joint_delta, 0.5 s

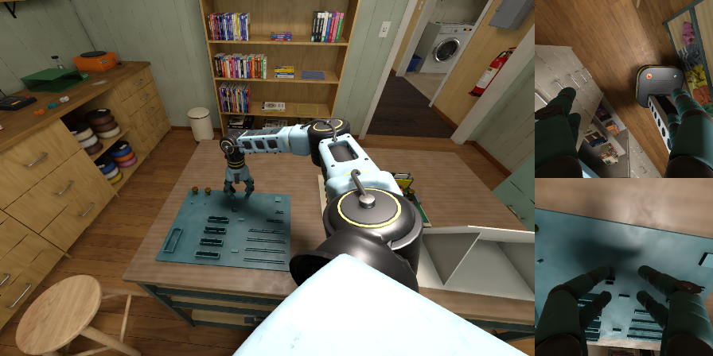R joints 69 64 -88 74 -90 74 -31, 484 -433 76, -5 6 -100, -77 -64 0, 34, tips 19 -25 131, 19 25 131, -19 24 131, -19 -24 131. L joints 98 104 -96 139 -90 93 -55, 299 357 230, 0 0 -100, 0 -100 0, 112, tips 19 66 131, 19 -66 131, -19 -66 131, -19 66 131. Torso joints 756. Base. Head -55 44. Camera 99 -68 660, 41 -59 -70, -82 -57 0

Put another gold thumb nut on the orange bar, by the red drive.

R501495500495499502501499t500500500i500500500m500500500r500500500 L499496498492499498496500 B532523485
